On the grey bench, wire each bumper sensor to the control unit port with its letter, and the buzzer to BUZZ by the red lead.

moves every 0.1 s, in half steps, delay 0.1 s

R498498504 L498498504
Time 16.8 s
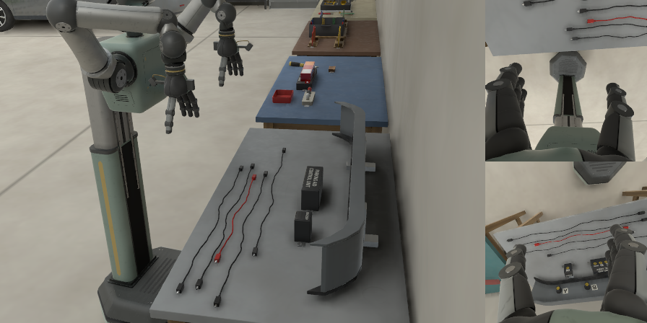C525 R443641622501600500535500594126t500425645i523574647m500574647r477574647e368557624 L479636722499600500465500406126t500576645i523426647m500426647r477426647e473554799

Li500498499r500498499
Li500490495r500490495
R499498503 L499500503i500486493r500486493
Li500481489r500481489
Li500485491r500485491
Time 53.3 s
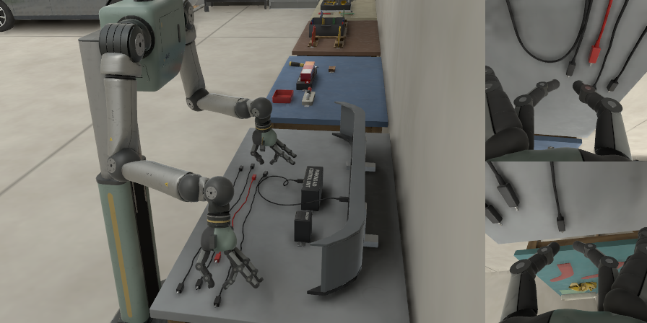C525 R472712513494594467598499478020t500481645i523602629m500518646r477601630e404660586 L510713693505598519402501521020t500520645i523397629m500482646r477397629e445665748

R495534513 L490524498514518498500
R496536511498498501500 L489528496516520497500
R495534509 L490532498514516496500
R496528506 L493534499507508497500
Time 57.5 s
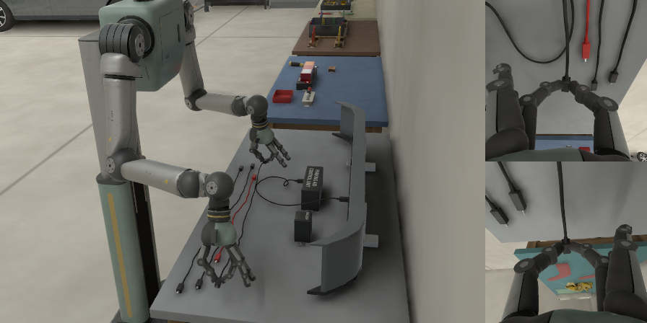C525 R475710518496594466599500488007t500488643i523583644m500512646r477578645e403661588 L509709691510598518410501544006t500512643i523413641m500488645r477413641e445664749

R562468551500456500500 L516474482507538490500
R569464557498450501500 L519470478506544489500
R569462557498448501500 L519470478506546489500
R573462560500446500500 L516476477503548488500
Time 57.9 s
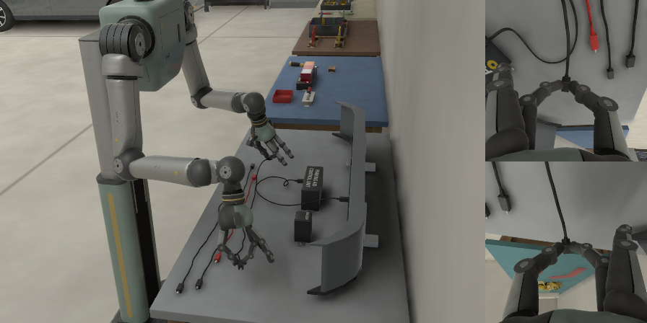C525 R488703528506594466598501520007t500488643i523583644m500512646r477578645e407662591 L513704687522596518426505567006t500512643i523413641m500488645r477413641e450663751

R572464558500448500500 L513484479500548489500
R574468557500448500500 L510492478496548491500
R575474556500446500500 L508500479494548492500
R574486553500448500500 L506506480493548494500
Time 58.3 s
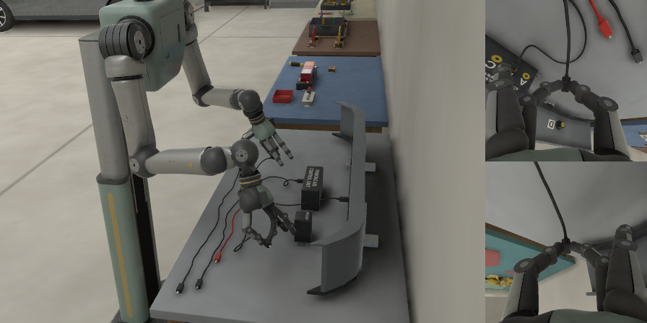C525 R505696540519594472582500557007t500488643i523583644m500512646r477578645e418663597 L516701682534594506456510589006t500512643i523413641m500488645r477413641e451662754

R576494552500448500500 L505510478492548497500
R577500549500448500500 L507512477490548498500
R578504546499448498500 L510516478490548498500
R580510543499448498500 L519526478494548496500
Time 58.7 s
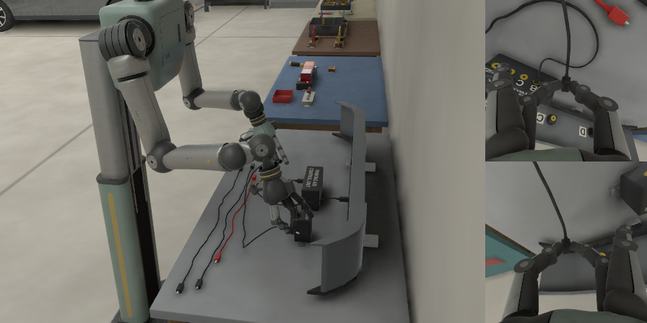C525 R523696551529594482553500585007t500488643i523583644m500512646r477578645e430661601 L518704676535593487491517598006t500512643i523413641m500488645r477413641e441664752

R579516535499450498500 L531536477496546495500
R579526515498460496500e544472467 L548540481496536495500
R573534496498474496500t500533478m500450457 L558538483498522496500
R559528489499486498500 L552526488499510498500
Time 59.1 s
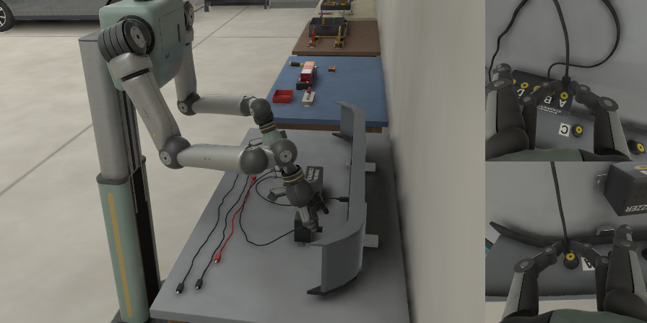C525 R541701556535593492522500598007t500488643i523583644m500512646r477578645e441657597 L526712671532591473521521596006t500512643i523413641m500488645r477413641e437666740

R541516488501496497500 L537514494
R517504494 L519504498
R500498500
Lt500467478m500549457
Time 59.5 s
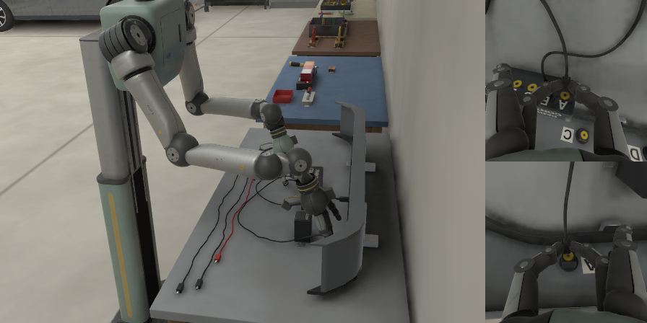C525 R549705554536593494518499598007t500488643i523583644m500512646r477578645e446651590 L534715669531591472523521595006t500512643i523413641m500488645r477413641e445666738

hold
hold
hold
R500498500
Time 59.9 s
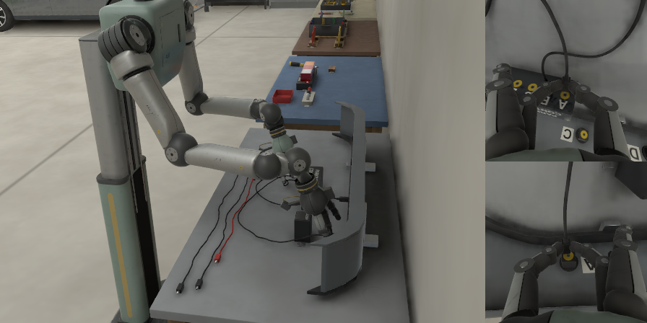C525 R548705554536593494519499598007t500488643i523583644m500512646r477578645e446652590 L533715669531591472523521595006t500512643i523413641m500488645r477413641e445665738

L498498501
L498498501
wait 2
R498498501 Li500492494r500492494
Li500487490r500487490
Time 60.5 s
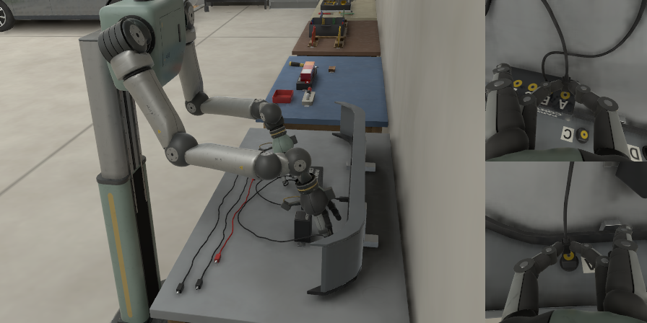C525 R548705554536593494519499598007t500488643i523583644m500512646r477578645e446651590 L534715669531591472523521595006t500512643i523413641m500488645r477413641e445665738

Li500486489r500486489
Li500489491r500489491
hold
hold
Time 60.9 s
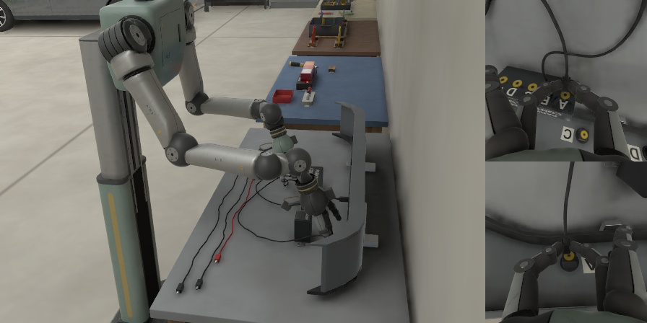C525 R548705554536593494519499598007t500488643i523583644m500512646r477578645e446651590 L534715669531591472523521595006t500512643i523399631m500488645r477399631e445665738

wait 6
L496498502
hold
hold
L499498503
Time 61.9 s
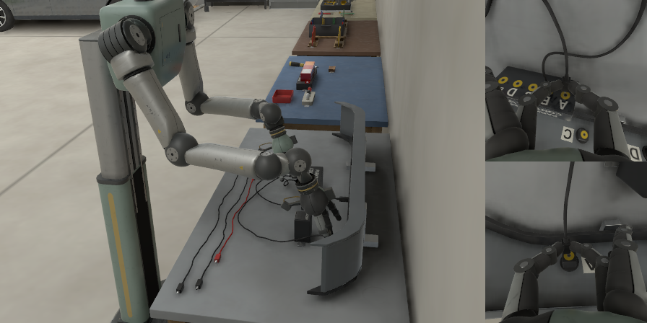C525 R548705554536593494519499598007t500488643i523583644m500512646r477578645e446651590 L533715669531591472523521595006t500512643i523396628m500488645r477396628e445665738

hold
R503500503498500501500 L504498500
R509500505 L509498500502500499500
R509500505 L511498500
R508500503 L509500500
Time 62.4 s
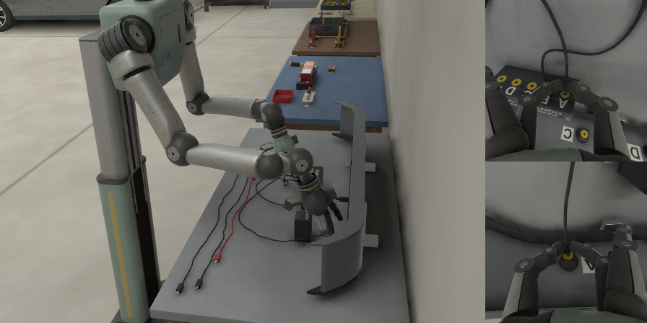C525 R550705554536593493519500598007t500488643i523583644m500512646r477578645e447651589 L535715669531591473523520595006t500512643i523396628m500488645r477396628e447665737

R507498501 L508498499
R509496500 L510498498
R511496500 L513498499
R514496498t500533479m500450456 L515498500
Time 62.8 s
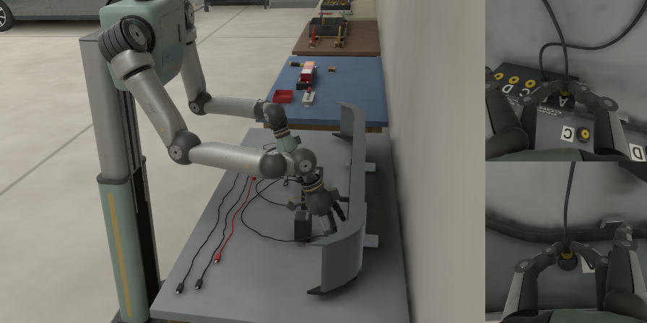C525 R552705554536593493519500598007t500488643i523583644m500512646r477578645e449649589 L537715668531591473523520595006t500512643i523396628m500488645r477396628e448665737

R516496497 L521496497
R518496496 L524496496
R520498496 L527498497
R521498497 L529498496
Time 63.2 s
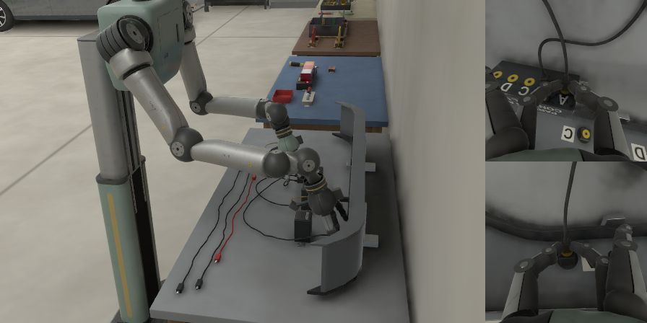C525 R554705554535593493518500598007t500488643i523583644m500512646r477578645e451647587 L539715668531591473524520595006t500512643i523396628m500488645r477396628e450665735

R518500496
L521498497
hold
hold
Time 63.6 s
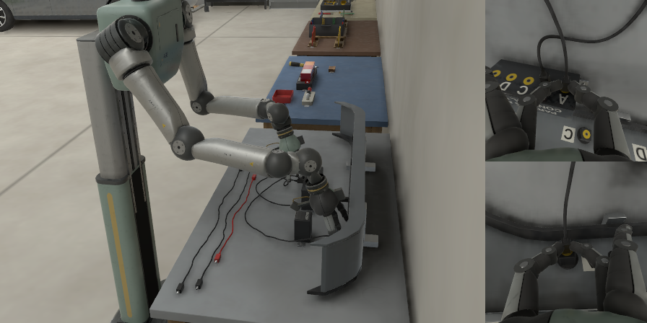C525 R555705554535593493518500598007t500488643i523583644m500512646r477578645e453646587 L540715667530591473524520595006t500512643i523396628m500488645r477396628e452664734

R503498501t500518491i500503498m500469482 L508498499t500482491m500530483
R495498502t500499500i500501500m500499500 L496498502t500499500m500501500
R495496502m500500501 L495498502t500501500m500500501
R495492502m500500499 L495494502m500500499
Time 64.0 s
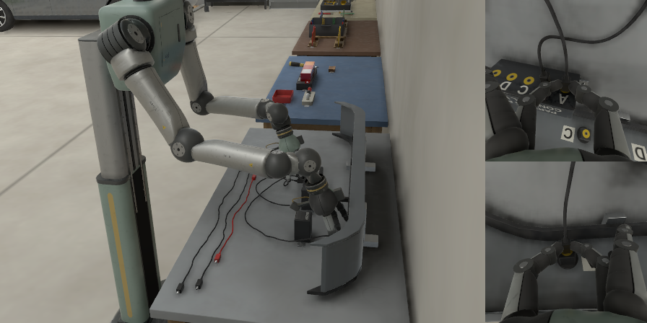C525 R555705554536593493519500598011t500486644i523583644m500514647r477578645e451647587 L539715668531591473523520595010t500514644i523396628m500486646r477396628e450665735

R489476505t500500499m500500499 L490480502t500500499m500501499
R479458507500502500500t500499500m500500499r500502499 L483460505499498498500t500500499m500500499
R457448511500508500500t500496500i500506496m500503500r500508496 L464446512502488499500t500502500m500498500
R434450514500516500500t500496501i500511493r500514492 L448442517504474500500t500504501m500497501
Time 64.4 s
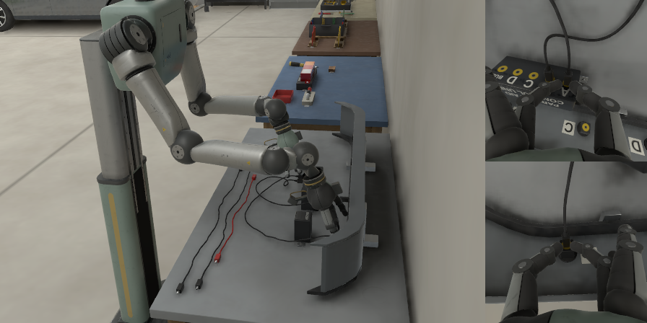C525 R552699554536593492520500598011t500485643i523584643m500514646r477579645e450649589 L537710668532591473522520595010t500514643i523396628m500486646r477396628e448665734

R413466517501526502500t500496501i500513491m500503500r500514492 L440452518504462500500t500504502i500501501m500497501r500501501
R404482516503534501500t500497501i500512491r500513491 L439470521505456502500t500504502m500497501
R400494516503540501500i500507494m500502501r500511492 L442480522506452508500t500503501
R401500514501544502500i500505496r500508493 L448484521505452515500
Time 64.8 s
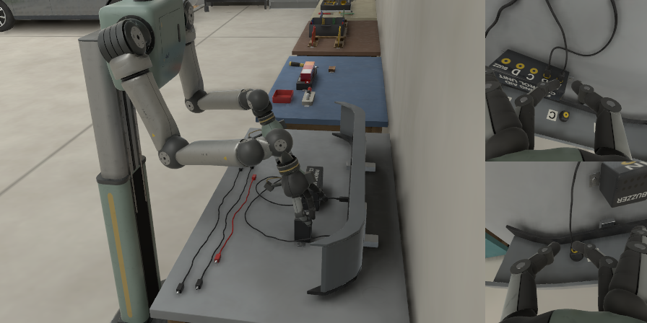C525 R530693557532593484544500590019t500481644i523599633m500518646r477597634e435660603 L523700674536593490487515598019t500519645i523397629m500482647r477397629e445665746

R406506511501548502500i500504497 L452490519503452516500
R409510508503550501500 L453498517501452517500t500501500
R413512506502550499500 L459504516498452516500
R416514509502550499500i500501499r500502498 L462508517497452517500
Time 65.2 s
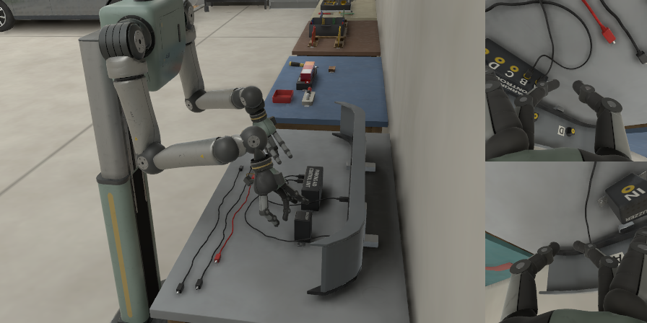C525 R510695559524594474574499567021t500481644i523601631m500519647r477598633e417665604 L513699678525597503452510587020t500520645i523397629m500482647r477397629e444665744

R418514508502552499500i500502498 L462512519496452515500
R419512505503552501500r500502498 L464514518494452516500
R421512505503550501500 L467514519493452514500
R419514505502550499500 L467514519494452511500
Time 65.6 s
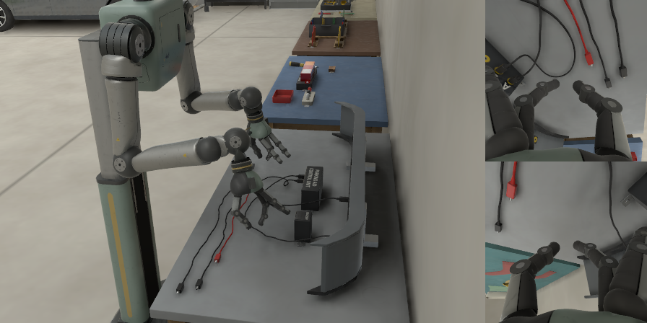C525 R494697560514594468593499538021t500481644i523601631m500519647r477596635e404665601 L506702681513599506425506566020t500520645i523397629m500482647r477397629e440666743

R421520505500550500500i500503497 L468516516501452506500
R427528504501550502500 L470522516507452501500
R440540503502548499500 L480530513504460500500
R452550501502542499500 L491534510499470503500
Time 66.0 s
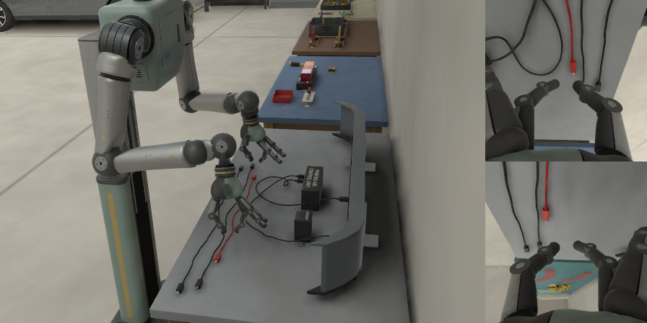C525 R477703560501594465600499501021t500481644i523601631m500519647r477595635e391662597 L499706685507599511407502536020t500520645i523397629m500482647r477397629e438665746

R466550502500534500500 L495530509499478503500
R478538501500524500500 L498522505502486499500
R487520501500512500500 L499512503
hold
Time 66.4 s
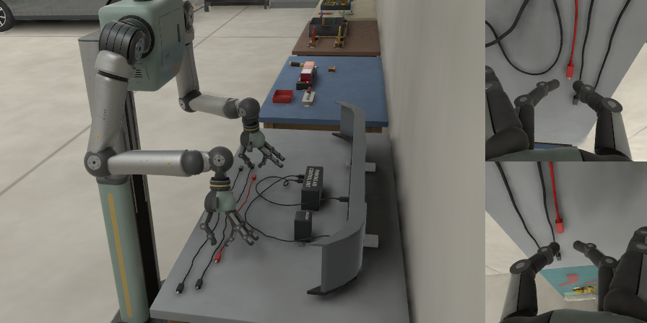C525 R471712560493594466597499478021t500481644i523601631m500519647r477595635e386660593 L499712686504599513402502521020t500520645i523397629m500482647r477397629e438665747

hold
hold
hold
R497508503 L497504499504500500500
R494520507503498501500 L497510499511500500500
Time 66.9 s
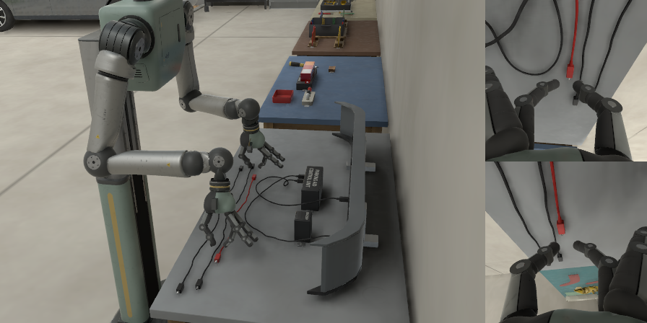C525 R470713561493594466597499477021t500481644i523601631m500519647r477595635e385660593 L498713686504599514402501522020t500520645i523397629m500482647r477397629e439665747

R492528508 L497514499514500498500
R494530507 L496516500514500498500
R495528504 L494518501516500497500
R497524503500500500500 L493520499518500496500
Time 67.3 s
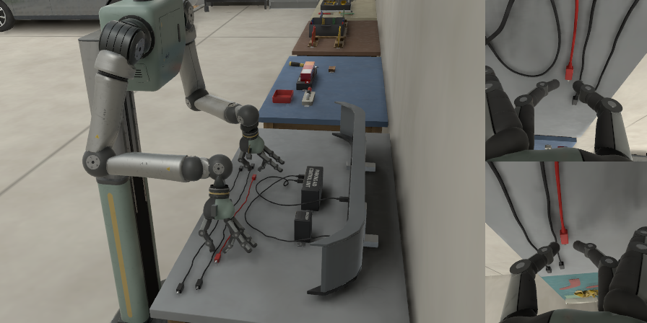C525 R469720562493594467598500478021t500481644i523601631m500519647r477595635e384659593 L498717686506597525402501522020t500520645i523397629m500482647r477397629e447664748

R501514502 L495524498514500498500
R506506499 L496526502509500500500
R506502499 L496522502504500500500
R503502501 L498518501
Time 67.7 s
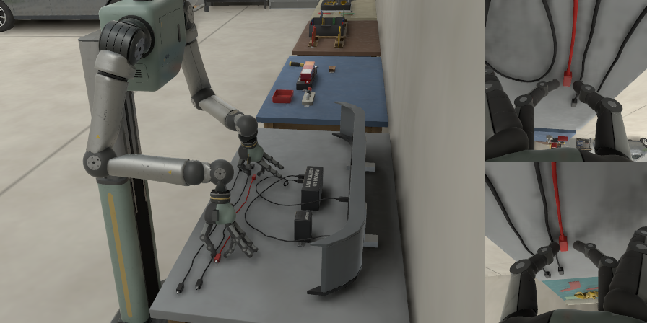C525 R470723562492594467598500478021t500481644i523601631m500519647r477595635e385659592 L497722686507594533402500522020t500520645i523397629m500482647r477397629e451664747

R499506503t500499501 L498512501
R498508501 L499508503
R498504501 L499504503
hold
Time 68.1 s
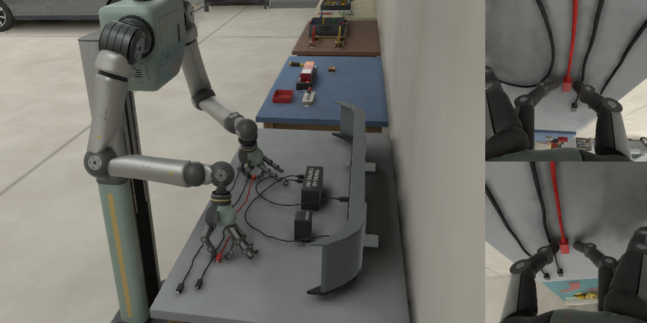C525 R470724562492594467598500478021t500480645i523601631m500519647r477595635e386659592 L497724686507594533402500522020t500520645i523397629m500482647r477397629e451664746

hold
R499498503t500504500i500502498m500496500r500507494 L498498501t500497500m500504500
R499496503t500505500m500494500 L498496501t500495500m500505500
Rt500506500m500494500 Lm500505500
R498496501t500505500m500494500 Lt500495500m500505500
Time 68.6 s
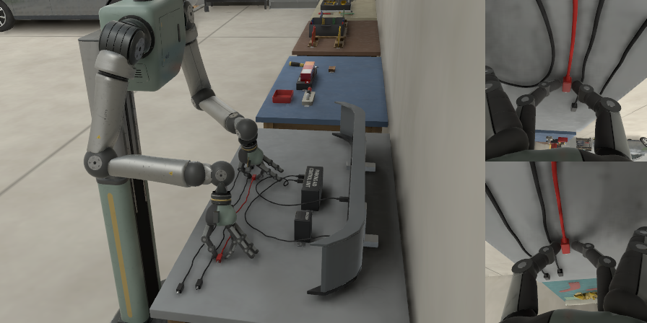C525 R470724562492594467598500478013t500484645i523600631m500514647r477599632e386659592 L497724686507594533402500522013t500516645i523397629m500486647r477397629e451664746

Rt500503500m500497500 Lt500495500m500506500
Rt500514493i500501499m500477488r500501499 Lt500493497m500512495
Rt500528484i500498501m500459471r500498501 Lt500479489i500503503m500533480r500503503
Rt500537474i500495504m500449455r500495504 L499498503t500467478i500506505m500547461r500506505
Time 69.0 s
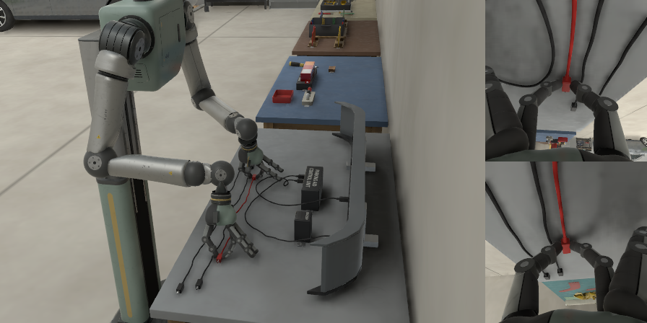C525 R470723562492594467598500478008t500487645i523598633m500512646r477598633e386659592 L497724686507594533402500522008t500514645i523398630m500488647r477398630e451664746

R499494503i500494504m500450456r500494504 L499494503t500465475i500508506m500549456r500508506
R498488501i500496503r500496503 L498488501t500465476i500506505m500550456r500506505
R496476502t500534476i500498502r500498502 L498476501494500501500t500466477i500506505r500506505
R496462502t500534477m500449456 L499464503486500502500i500507505r500507505
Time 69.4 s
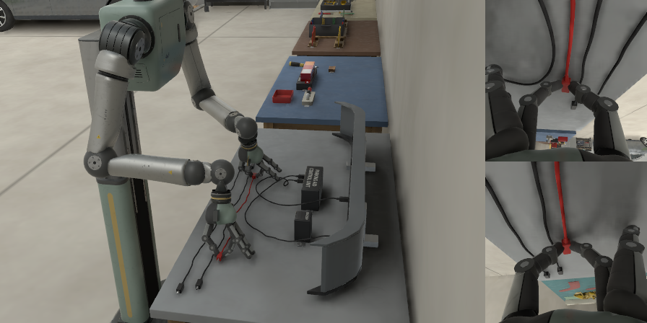C525 R470721562492594467598500478006t500488643i523589640m500512646r477589640e385660593 L497721686507595532402500522006t500512643i523406636m500488646r477406636e450664747

R499452503 L498454505480500504500i500505504r500505504
R499452503i500499500r500499501 L498452505476500506500
R499462503i500498501r500498501 L498462505480500504500i500503502r500503502
R498476501i500496502r500499501 L500476504487500501500
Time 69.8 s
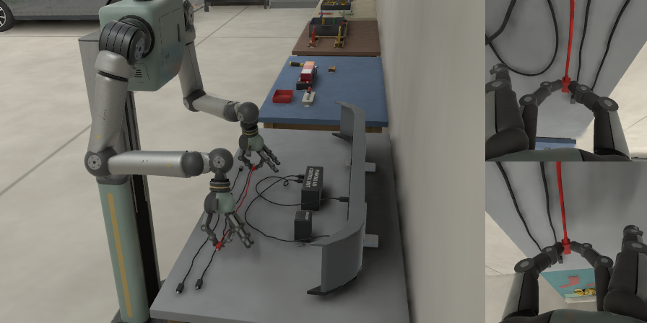C525 R470712562493594467598500478006t500488643i523589640m500512646r477590639e386660594 L497713686503598518402499522006t500512643i523411640m500488646r477411640e442665747

R500488500i500495503 L501488502
hold
Ri500496502
hold
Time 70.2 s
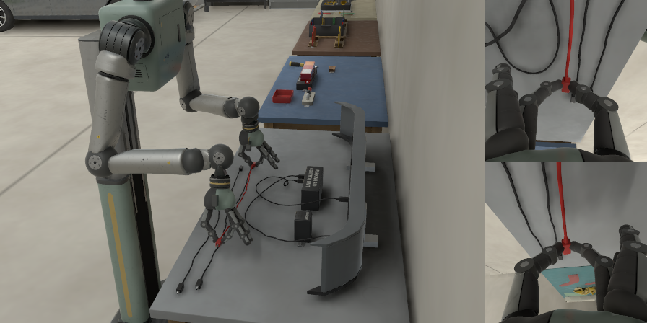C525 R471710562493594467598500478006t500488643i523584643m500512646r477587641e386660595 L497711686503599514402500522006t500512643i523413641m500488646r477413641e439665747

hold
R496498502i500497501
R496498502
R496498502
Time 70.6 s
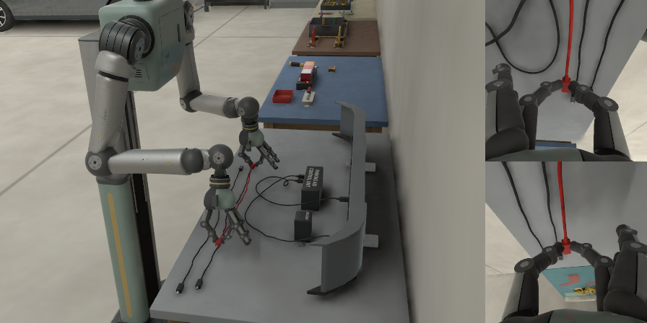C525 R470710562492594467598500478006t500488643i523580644m500512646r477588641e386660595 L497711686503599514402500522006t500512643i523413641m500488646r477413641e439665747

Ri500498501
R497498503
hold
Lt500467478m500551455
hold
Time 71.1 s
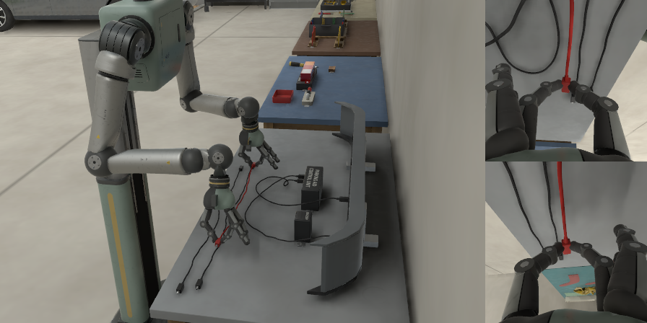C525 R470710562492594467598500478006t500488643i523578645m500512646r477588641e386660595 L497711686503599514402500522006t500512643i523413641m500488646r477413641e439665747

R502496504500496500500 L499498498498504501500
R509490509500484500500 L503494492494514501500
R517482519500472500500 L508490483494524501500
R523474527498460501500 L513488475495534502500
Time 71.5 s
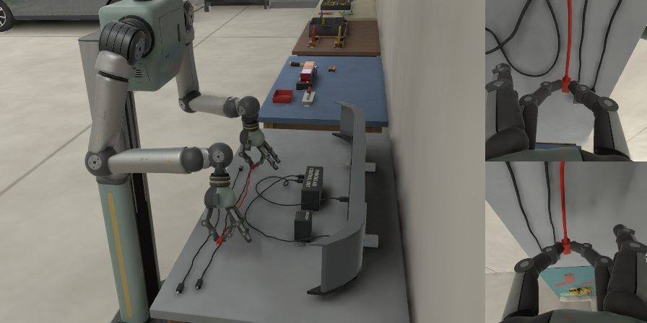C525 R472709563495594467599500486006t500488643i523578645m500512646r477588641e386660595 L498710684503599511404500529006t500512643i523413641m500488646r477413641e438665746

R528470533498452501500 L517486469498542501500
R531470534499450498500 L518484466503546497500
R533472535499448498500 L518484461510548493500
R532478536498446501500 L518484461515548489500
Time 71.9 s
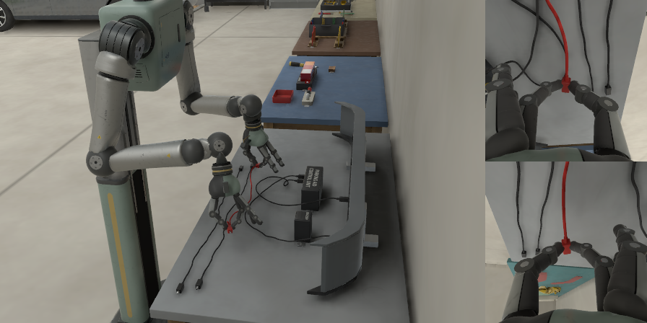C525 R479703571509594467596500527006t500488643i523578645m500512646r477588641e386662599 L503707675509599511421500561006t500512643i523413641m500488646r477413641e443666739

R532486538498446501500 L518484461517546484500
R533496540500448500500 L516484462516546482500
R535502544500446500500 L517486464512548484500
R533506544499446498500 L518490468506548489500
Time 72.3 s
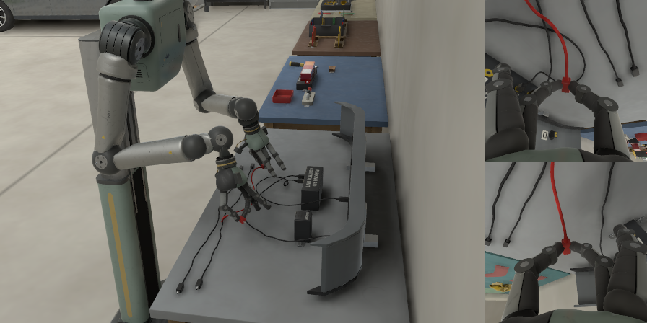C525 R487702578520594473581500559006t500488643i523578645m500512646r477588641e388663604 L507704668524596516444500583006t500512643i523413641m500488646r477413641e453664739

R533510544499446498500 L521496469503550492500
R534512542498448501500 L523500472502550495500
R539516539498448501500 L525504478500548496500
R550526533499448498500 L528508479499548498500
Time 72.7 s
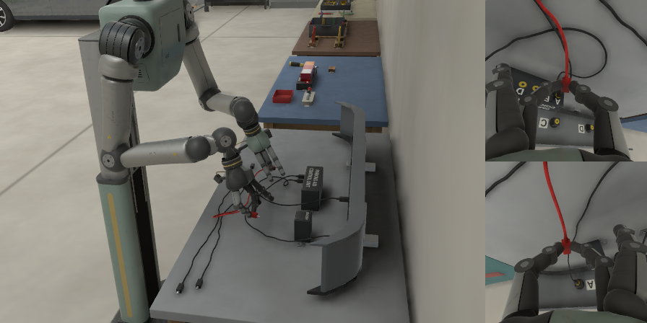C525 R495704587529594483550500586006t500488643i523578645m500512646r477588641e392665612 L512703661534594507479500598006t500512643i523413641m500488646r477413641e459662739

R563536522498452496500 L527510481499548498500
R572540509498464496500 L525508482499544498500
R569538498498478496500t500534478m500449455 L521506484501538497500
R556526493501490497500 L516504486499528498500
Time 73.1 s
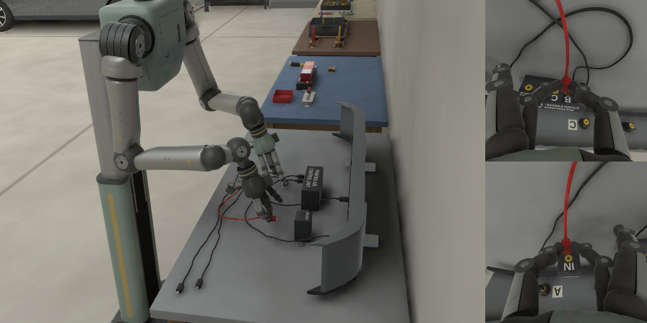C525 R511713591536593492519501598006t500488643i523578645m500512646r477588641e405666607 L518706656536593494516500599006t500512643i523413641m500488646r477413641e459662739

R536514493 L510502493499518498500
R514502498 L502500499500510500500
hold
Lt500467479m500551454
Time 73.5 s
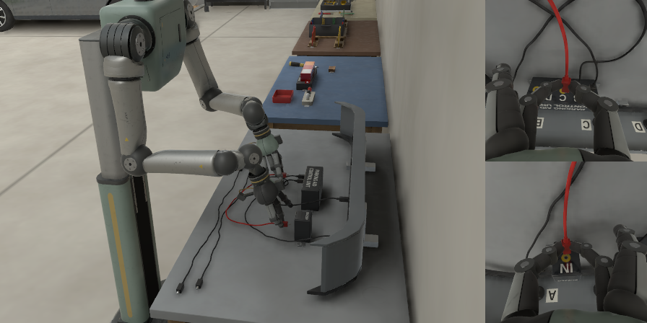C525 R517715590536593494518500598006t500488644i523578645m500512646r477588641e409665605 L520706655535593490525501597006t500512643i523413641m500488646r477413641e459662739

hold
hold
R504498498498500501500
R509498496
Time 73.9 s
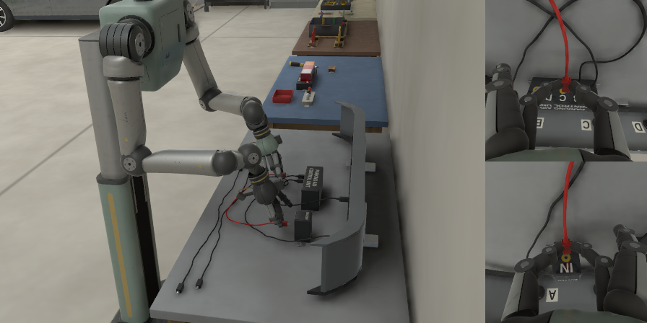C525 R516715590536593494518500598006t500488644i523578645m500512646r477588641e409665605 L520706655535593490525501597006t500512643i523413641m500488646r477413641e459662739

R509498496
R507496497
R508496499
R509498500
